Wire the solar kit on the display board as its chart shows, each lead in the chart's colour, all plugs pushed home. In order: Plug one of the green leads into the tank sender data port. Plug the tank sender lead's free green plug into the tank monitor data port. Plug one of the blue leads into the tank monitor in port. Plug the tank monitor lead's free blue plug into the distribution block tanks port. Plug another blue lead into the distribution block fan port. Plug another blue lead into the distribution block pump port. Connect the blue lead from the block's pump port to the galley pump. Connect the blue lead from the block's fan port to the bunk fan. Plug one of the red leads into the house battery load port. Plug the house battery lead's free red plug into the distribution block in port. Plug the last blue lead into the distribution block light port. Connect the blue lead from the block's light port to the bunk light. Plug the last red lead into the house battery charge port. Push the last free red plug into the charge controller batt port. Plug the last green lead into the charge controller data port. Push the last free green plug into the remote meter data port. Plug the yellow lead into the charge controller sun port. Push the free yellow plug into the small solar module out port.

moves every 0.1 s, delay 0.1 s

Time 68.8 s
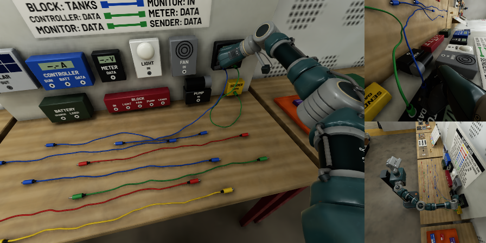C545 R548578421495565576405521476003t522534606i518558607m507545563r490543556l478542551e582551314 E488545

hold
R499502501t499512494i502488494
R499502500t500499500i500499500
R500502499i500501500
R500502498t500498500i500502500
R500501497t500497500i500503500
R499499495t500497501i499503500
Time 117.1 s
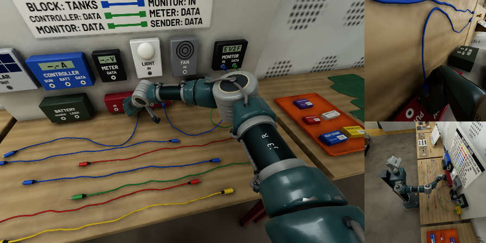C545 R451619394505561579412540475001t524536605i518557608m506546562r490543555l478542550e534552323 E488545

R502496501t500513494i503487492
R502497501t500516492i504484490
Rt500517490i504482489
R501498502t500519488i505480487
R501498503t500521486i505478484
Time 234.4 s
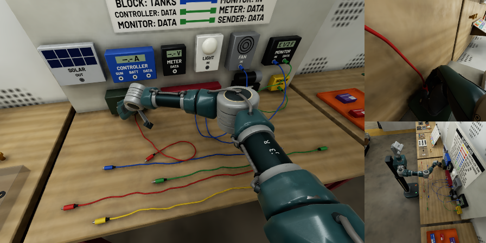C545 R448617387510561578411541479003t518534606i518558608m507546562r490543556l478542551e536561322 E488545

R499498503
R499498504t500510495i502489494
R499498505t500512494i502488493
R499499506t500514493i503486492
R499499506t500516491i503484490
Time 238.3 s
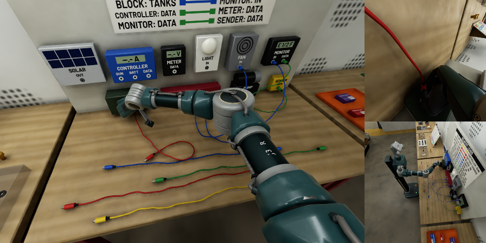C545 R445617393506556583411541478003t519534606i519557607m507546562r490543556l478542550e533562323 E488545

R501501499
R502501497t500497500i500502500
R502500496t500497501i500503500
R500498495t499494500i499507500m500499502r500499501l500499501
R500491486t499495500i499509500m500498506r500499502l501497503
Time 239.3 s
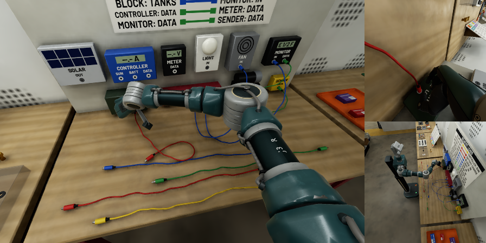C545 R447611383507560580409537480014t518526606i517568607m507543571r490541561l478540555e540559323 E488545

R506486486487511507500r500500502
R507488486487511507500e509495500
R507488484486511507500e509496500
R508488483486511507500e513497499
R509489483487511507500
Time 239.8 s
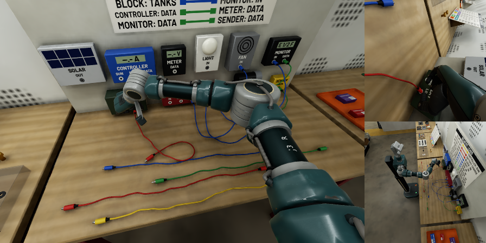C545 R451604374512580559402520493014t517526606i517568607m507543574r490540566l479539560e546556323 E488545

R510490483487511507500
R510492482487511507500
R511492482487511507500
R512493482486511507500
R512494483486511507500
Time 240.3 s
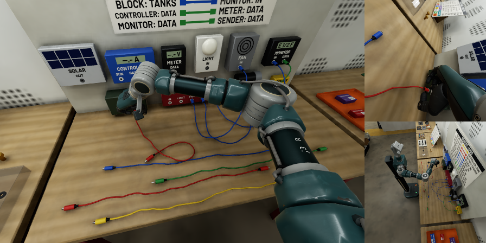C545 R457600364509593535401506510014t517526606i517568607m507543574r490540566l479539560e554557322 E488545

R513496483487510507500
R513497482487510507500
R513498482486511507500
R513500482486511507500e520505494
R514502483487511507500e521505493
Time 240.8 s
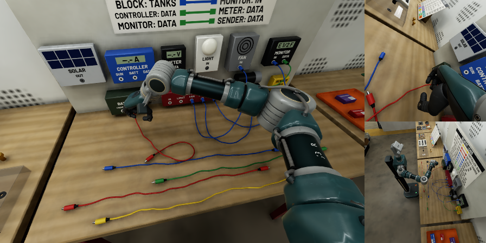C545 R463599354500600510404498529014t517526606i517568607m507543574r490540566l479539560e564560320 E488545

R514503483487511507500
R514506484487510507500
R513509484487510507500
R512511485486511507500
R512513485486511507500
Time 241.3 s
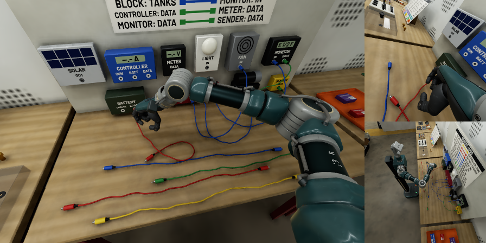C545 R471601345487598487413494548014t517526606i517568607m507543574r490540566l479539560e576564315 E488545

R511515487487511507500
R510517489487511507500
R508519490487510507500
R507521492487510507500
R505523494490508505500
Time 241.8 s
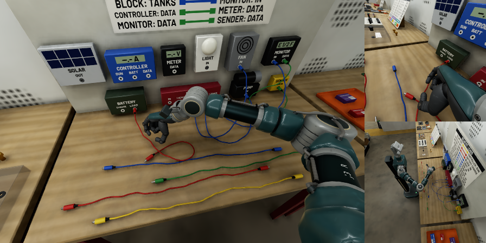C545 R476609338469589468425498566014t517526606i517568607m507543574r490540566l479539560e586571308 E488545

R503523496495504503500
R501515497498502501500e503504497
hold
hold
hold
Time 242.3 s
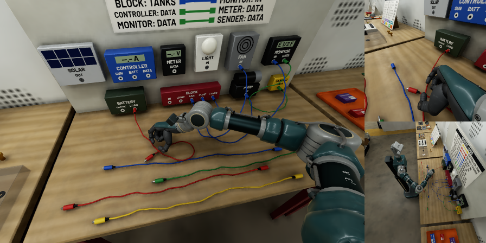C545 R477617337461584462431501572014t517526606i517568607m507543574r490540566l479539560e589575305 E488545

R494501493
R489503488501500501500
R486508483
R486513483
R490518488
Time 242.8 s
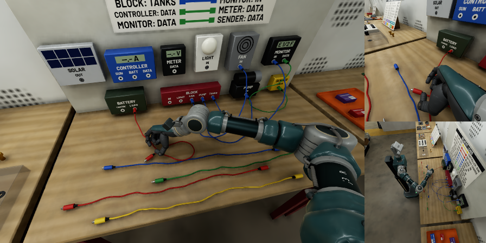C545 R474618334461584463431500572014t517526606i517568607m507543574r490540566l479539560e587576306 E488545

R495519494
R499515497
R500508498
R500505499
hold
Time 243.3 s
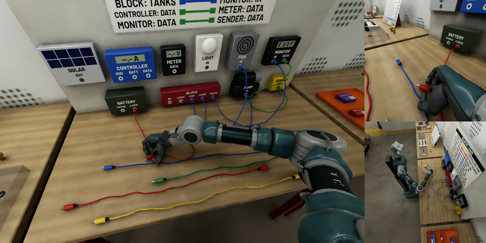C545 R471626330461584463430499572014t517526606i517568607m507543574r490540566l479539560e586580305 E488545

hold
Rt500503500i500498500
Rt500505500i500496500
Ri500496500
Ri500496501
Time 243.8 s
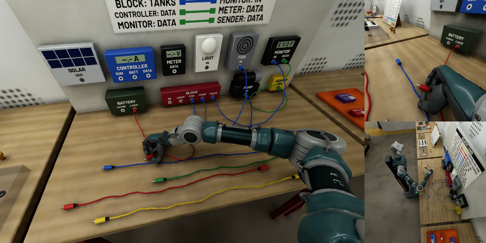C545 R471626330461584464430499572011t517529606i518565607m507543574r490540565l479539560e586580306 E488545

Ri501496501
Rt500502500i501495500
Rt500503500i501494500
Rt500503500i500495500
hold
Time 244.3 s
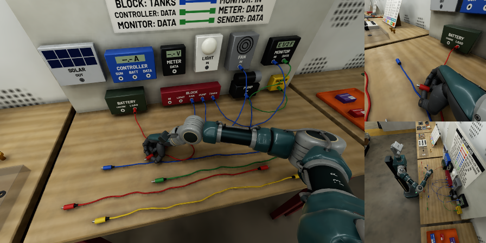C545 R471627331461584464430499572004t518532607i519558608m507543574r490540565l479539560e586580306 E488545

Rt500507496i501493495m500500499r500500499l500500499
Rt501515492i503486491m500500497r500500497l500500497
Rt502520488i504481487m500500497
Rm500500497r500500497l501500497
Rm500500497r500500497
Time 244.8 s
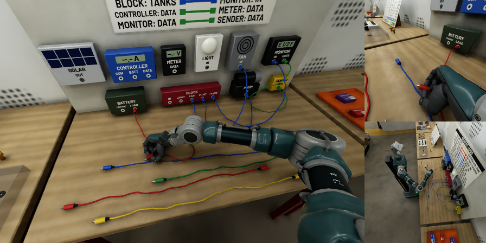C545 R471627331461584464430499572001t517534606i519556607m507543571r490540564l479539557e586580305 E488545

Rt503519489m500500497l501501498
Ri504481488m500500497r500500497l500500498
hold
Rt502519488m500500497r500501497l500500498
R501502497
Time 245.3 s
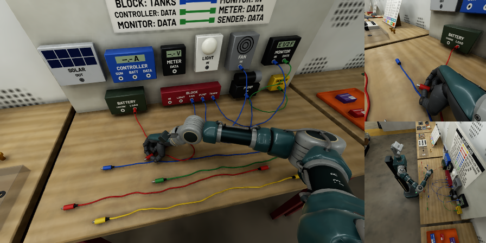C545 R471627330461584463430499572000t518535606i519556608m507543567r490541561l479539554e586580305 E488545

R501491497
R501477498m500501498r500501497l500501498
R502462501
R503453502e505478504
R505451504e505475504
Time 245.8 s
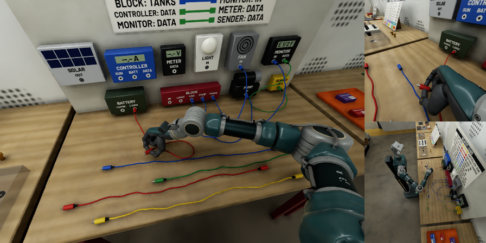C545 R472615331461584463431500572001t517535606i518557608m507544563r490543557l478541551e587577306 E488545

R507452506e505476503
R508460507
R507469506
R504483503
hold
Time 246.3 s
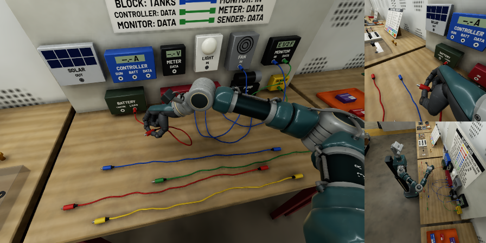C545 R476594334460584463431499572001t517535606i518557608m507544563r490543557l478541551e589566307 E488545

hold
R499500499
hold
hold
hold
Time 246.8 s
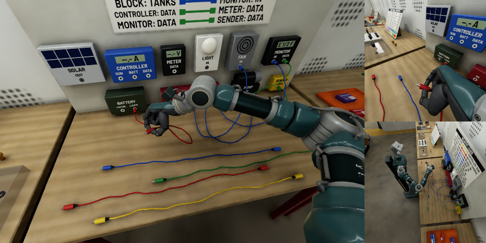C545 R476594334461584462431500572001t517535606i518557608m507544563r490543557l478541551e589566307 E488545

hold
R502501502499504500500
R504502506498509500500
R507503509497514501500
R508504511496517501500
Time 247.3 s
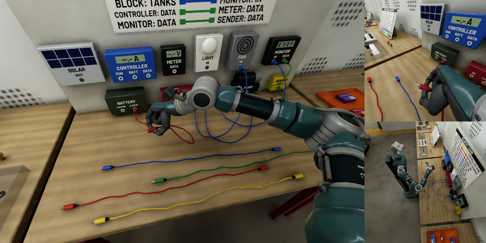C545 R477595336457583464437501578001t517535606i518557608m507544563r490543557l478541551e590566306 E488545

R508505512496518501500
R508505513496518500500
R508505512496518500500
R507505512496518501500
R507505512496518501500
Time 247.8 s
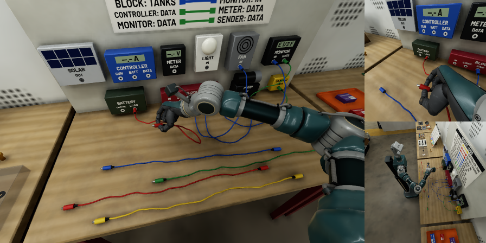C545 R482597344445580474466507594001t517535606i518557608m507544563r490543557l478541551e594566304 E488545

R507505513496519500500
R506505513496519500500e499500501
R505506512496518501500
R506506512496518501500
R506506512496518500500
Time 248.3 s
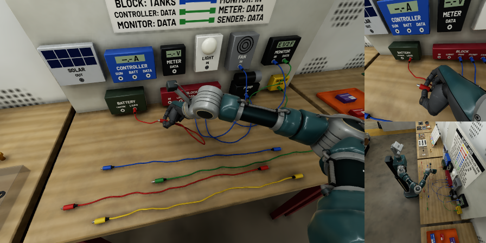C545 R485600351438577486496514599001t517535606i518557608m507544563r490543557l478541551e594567304 E488545

R505506513496518500500
R503506513495518500500
R503506512495518501500
R503506512496518501500
R503507513496518500500
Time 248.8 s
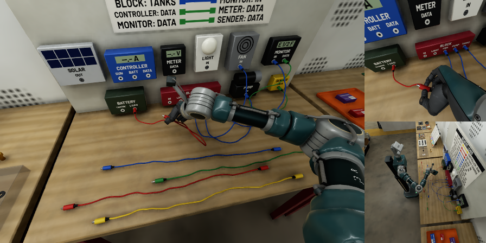C545 R488604360434575503531523592001t517535606i518557608m507544563r490543557l478541551e590570306 E488545

R503507513496518500500e487502508
R502507512496518500500e486502508
R501507512496518500500e485503508
R501507513496519500500
R501507513496519500500
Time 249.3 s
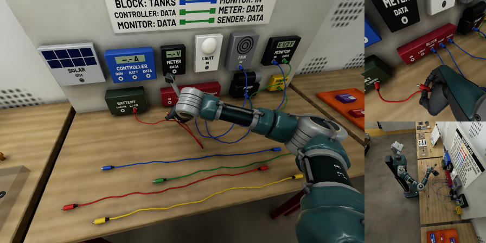C545 R490608368437576519559531575001t517535606i518557608m507544563r490543557l478541551e583573310 E488545

R500507512496518501500
R499508512496518501500
R499508513496518500500
R498507513496518500500
R498507513496518501500e477502508
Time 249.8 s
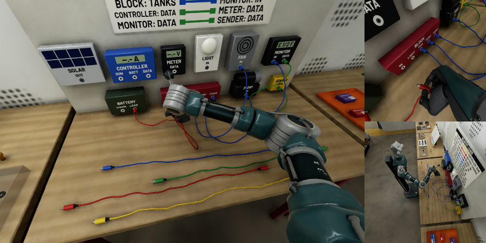C545 R490612376445577533580536548001t517535606i518557608m507544563r490543557l478541551e572576314 E488545

R498507513496518501500e477500508
R497508514496518500500e475501507
R496509515496516500500e474502506
R496509514497510500500
R497507512
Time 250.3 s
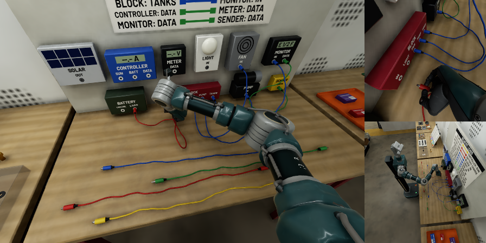C545 R490617384456579542590540519001t517535606i518557608m507544563r490543557l478541551e559576318 E488545

R499505508
R499502503501500500500
hold
hold
hold
R497502510
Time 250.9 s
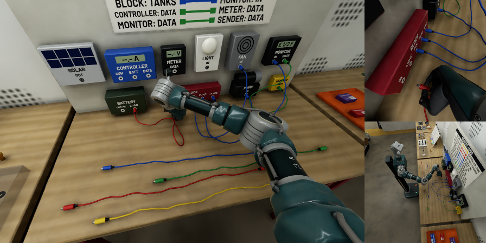C545 R489619387456579543590540517001t517535606i518557608m507544563r490543557l478541551e556577318 E488545

R495504520
R495503521
R496500516500500500500
R498499508
R499499503
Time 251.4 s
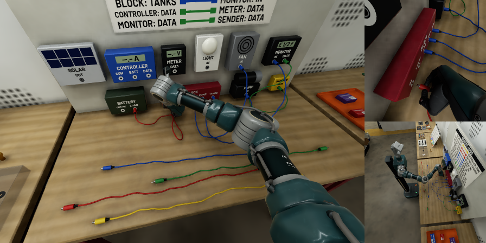C545 R488620395456579542590540517001t517535606i518557608m507544563r490543557l478541551e550576319 E488545

hold
hold
hold
R499499500
R498500501
R498500502
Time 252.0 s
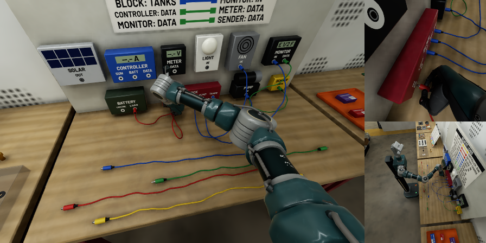C545 R487620397456579542590540517001t517535606i518557608m507544563r490543557l478541551e549576319 E488545

R498499503
R499498503
R499498502
R500496502
R500494502
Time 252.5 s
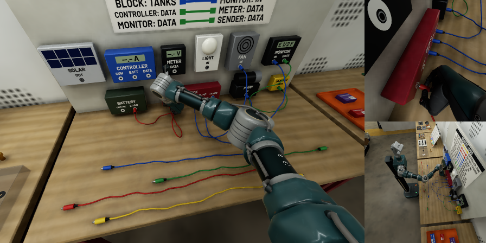C545 R487620399456579542590540517001t517535606i518557608m507544563r490543557l478541551e547576320 E488545

hold
R499497501
Rt504520488i505480486m500501499r500501499l500501500
hold
hold
R498497502
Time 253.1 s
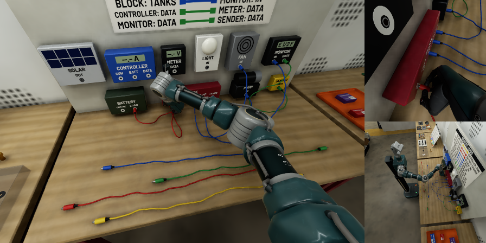C545 R487620399456579542590541517001t516535606i518557608m507545562r490543556l478542551e547575320 E488545

R497497503
R497497505
R497497507
R497496507
R497496506
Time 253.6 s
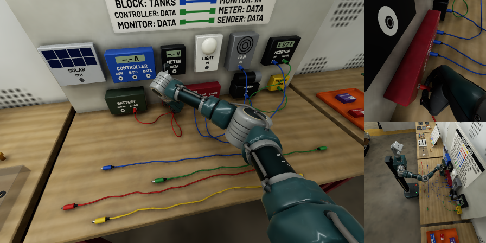C545 R487620400456579542590540517001t516535606i518557608m507545562r490544556l478542551e545575320 E488545

R498496505
R497498505
R497498506
R497498506
R497497507
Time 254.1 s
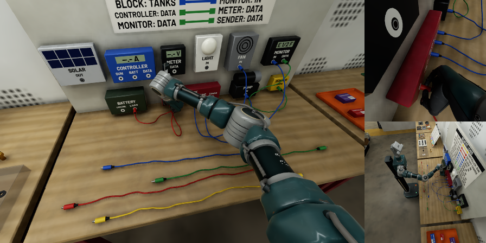C545 R486620402456579542590540517001t515535606i518557608m507545562r490544556l478542551e544575321 E488545

hold
hold
hold
R498498503t505517491i504482488m500500501r500499500e501495501
R498498500t504507498i502492494m500499505r500499502l500499501
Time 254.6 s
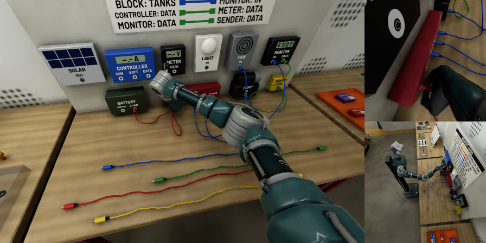C545 R486619402456579542590540517001t514535605i518557608m507545562r490544556l478542551e544575321 E488545

R499497498500499500500t503495500i500505498m500498508r500499505l500499504
R499498496t503491502i499510500m500500506r500498508l501498505
R499498496t502490502i498510500m499500506r500499504
R500497495t501494501m499500505r500500502
R504489490t500499499i500502500r500500502l500500502
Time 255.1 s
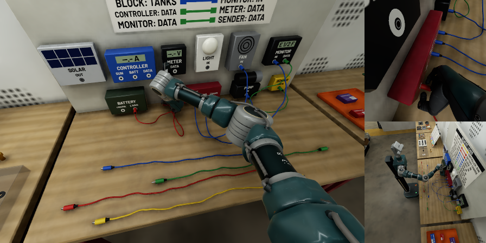C545 R487619400456579542590541517015t518526607i517568608m506544572r490541563l478539556e546574320 E488545

R508481484i500499500r500499503
R511473476i500499500r500500501l500500502
R510470470r500499501
R508469466l501500501
R506470464l501500501e520490498
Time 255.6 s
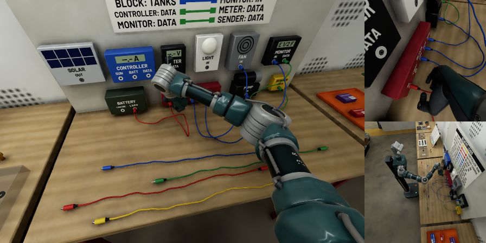C545 R491607389456579542590541518015t517526606i517568608m506544574r490540566l478539559e556572320 E488545

R505472463
R504473462
R504474460
R503475459
R502479464e507494499
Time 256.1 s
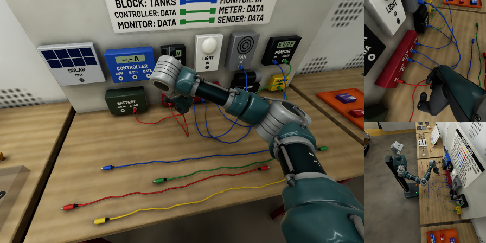C545 R494593369456579543590541518015t517526606i517568608m506544574r490540566l479539559e565569318 E488545

R501484472e504493500
R500491484
hold
R499499498
hold
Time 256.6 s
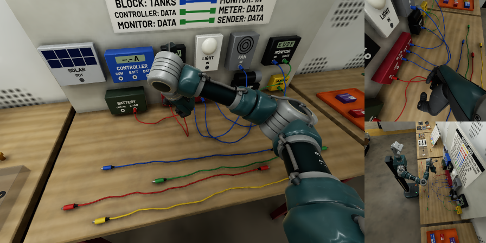C545 R495587360456579542590541517015t517526606i517568608m506544574r490540566l479539559e567566318 E488545

B499501500
B491503500
B477508500
B464512500
B460513500
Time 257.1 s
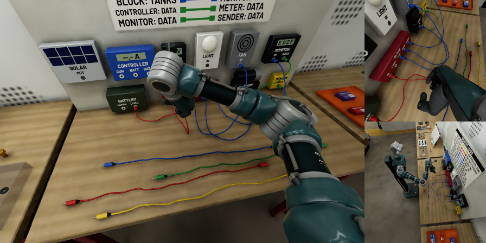C545 R495587359456579542590541517015t517526606i517568608m506544574r490540566l479539559e567566318 E488545

B467511500
B482506500
hold
R500503505
hold
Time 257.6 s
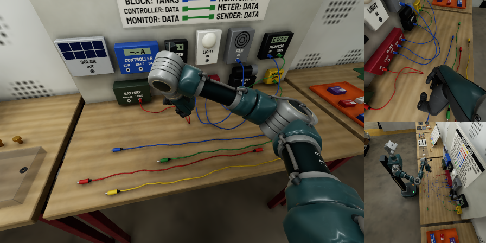C545 R495587361456579542590541517015t517526606i517568608m506544574r490540566l479539559e567566319 E488545

hold
hold
hold
hold
hold
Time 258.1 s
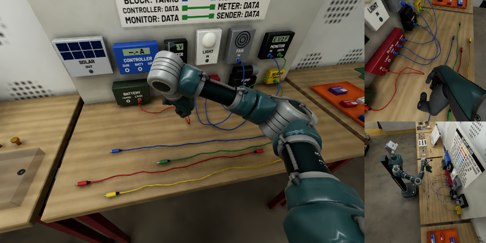C545 R495587360456579542590541517015t517526606i517568608m506544574r490540566l479539559e567566318 E488545

hold
R501500499500499499500
R505502501501497497500
R510504505501494495500
R515506507501491492500
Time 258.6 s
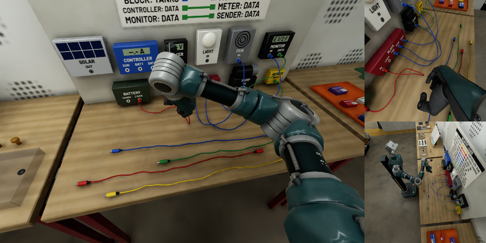C545 R497588361457580541590538521015t517526606i517568608m506544574r490540566l479539559e568566318 E488545

R520508508502489490500
R524510510502487487500
R530512511501485484500
R535513511501483482500
R540514510500481480500
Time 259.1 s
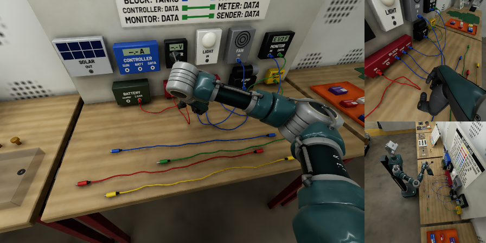C545 R510594366468588534589516543015t517526606i517568608m506544574r490540566l479539559e577565314 E488545

R545515508499480477500
R550515506497479475500
R553516504495478473500
R556516501494478472500
R557516497492479471500
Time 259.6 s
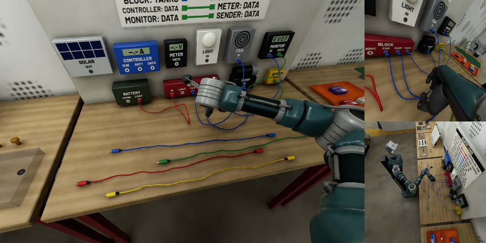C545 R538603370500598521566484574015t517526606i517568608m506544574r490540566l479539559e594562304 E488545

R558515494491480471500
R557514492490480471500e528492471
R555513489489481472500e525492471
R551511487488482474500e521495472
R547510485488484475500e518495474
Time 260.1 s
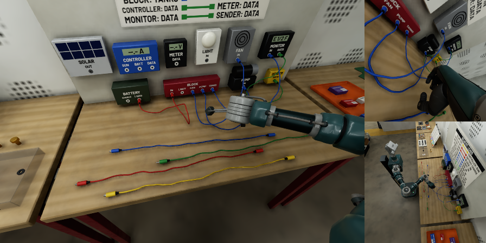C545 R570610366544589512523476594015t517526606i517568608m506544574r490540566l479539559e608558290 E488545

R543508485488486477500
R537506486489487480500
R531505487490489484500
R525504488492491487500
R518503490494494489500
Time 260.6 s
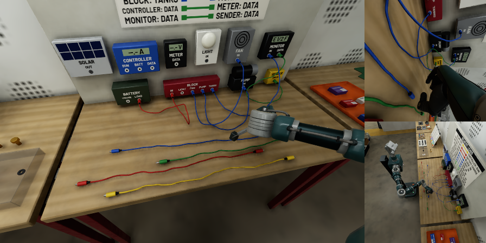C545 R590614360570571509495492600015t517526606i517568608m506544574r490540566l479539559e616556277 E488545

R512502493496496492500
R506501496498498496500
R502500497499499499500
hold
hold
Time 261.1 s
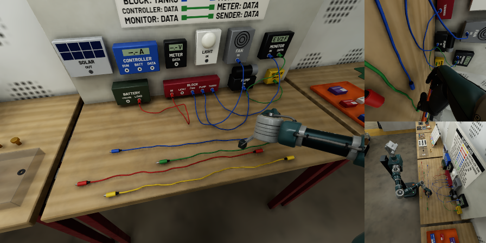C545 R597615357577563510488500599015t517526606i517568608m506544574r490540566l479539559e618556273 E488545

hold
hold
R499499500
R498498500
hold
R499499499
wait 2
R501505499
